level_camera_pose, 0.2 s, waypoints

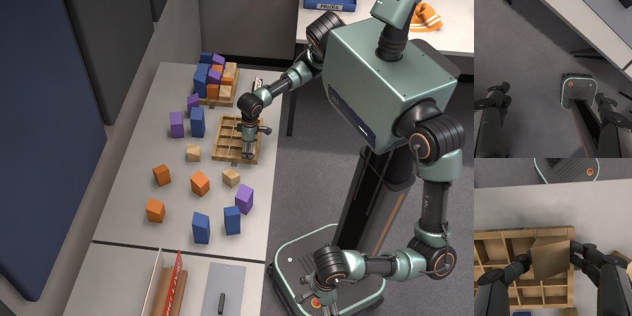R 44 1319 1145, 0 100 1, -14 1 -99, 51, tips 0 -34 145, 12 34 146, -12 34 146. L 216 1198 480, 0 100 0, -43 0 90, 126, tips 0 75 145, 12 -74 147, -12 -74 147. Base. Camera 1365, 0 77 64, 100 0 0
R511830536500600501486501401051t500500500i500500500m500500500 L554800370500600500457500590126t500500500i500500500m500500500 B500500500

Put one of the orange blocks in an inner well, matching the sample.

R511830536500600501486501401068t500491500i500508500m500508500
